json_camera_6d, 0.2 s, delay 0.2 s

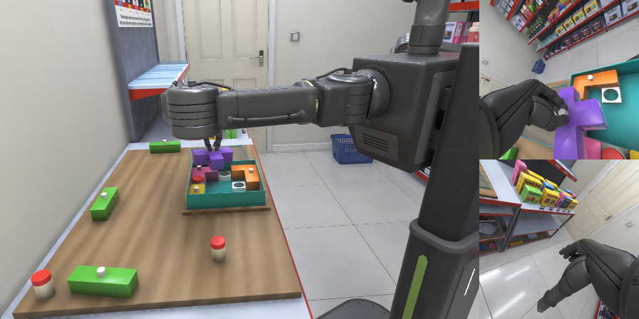R 522 -260 1190, 2 92 40, -49 -34 80, 81, tips 13 -10 103, 18 89 104, 3 90 105, -11 90 102, -24 88 86. L -84 -39 952, 1 91 41, -71 29 -65, 7, tips 13 -28 104, 20 -47 106, 4 -48 105, -8 -35 47, -18 -35 43. Base. Camera 490, -2 -92 -40
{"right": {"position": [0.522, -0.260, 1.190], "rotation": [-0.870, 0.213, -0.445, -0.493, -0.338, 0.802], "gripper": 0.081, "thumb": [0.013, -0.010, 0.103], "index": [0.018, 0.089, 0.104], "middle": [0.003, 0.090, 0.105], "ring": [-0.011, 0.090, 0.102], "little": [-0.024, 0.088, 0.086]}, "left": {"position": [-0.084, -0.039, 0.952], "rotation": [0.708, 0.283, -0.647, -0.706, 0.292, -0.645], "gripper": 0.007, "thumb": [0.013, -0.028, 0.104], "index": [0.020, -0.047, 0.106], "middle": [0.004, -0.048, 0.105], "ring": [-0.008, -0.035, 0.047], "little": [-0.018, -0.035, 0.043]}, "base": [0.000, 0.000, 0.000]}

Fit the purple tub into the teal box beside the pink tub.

{"right": {"position": [0.522, -0.260, 1.190], "rotation": [-0.870, 0.214, -0.445, -0.493, -0.338, 0.802], "gripper": 0.081, "thumb": [0.013, -0.010, 0.103], "index": [0.018, 0.089, 0.104], "middle": [0.003, 0.090, 0.105], "ring": [-0.011, 0.090, 0.102], "little": [-0.024, 0.088, 0.086]}, "left": {"position": [-0.048, -0.021, 0.943], "rotation": [0.531, 0.333, -0.779, -0.847, 0.227, -0.481], "gripper": 0.000, "thumb": [0.015, -0.042, 0.099], "index": [0.018, -0.039, 0.103], "middle": [0.004, -0.042, 0.102], "ring": [-0.008, -0.036, 0.047], "little": [-0.018, -0.035, 0.043]}, "base": [0.000, 0.000, 0.000]}
